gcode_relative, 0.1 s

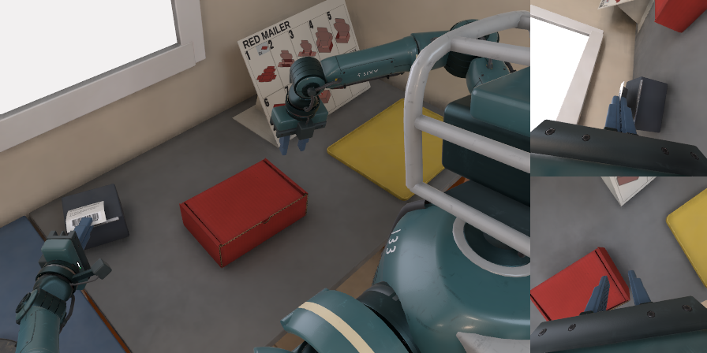R 530 -125 151, 20 -3 -98, -29 -96 -3, 34. L 626 332 124, 75 -65 -11, -12 3 -99, 0. Base. Camera -74 416 836, 57 -44 -69, -61 -79 -1

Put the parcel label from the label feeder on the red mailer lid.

T1 G91 G1 X4.9 Y-6.1 Z1.1 A-0.8 B-0.2 C4.1 S34.0
T2 G91 G1 X0.3 Y0.3 Z0.7 A0.0 B0.0 C0.0 S0.4
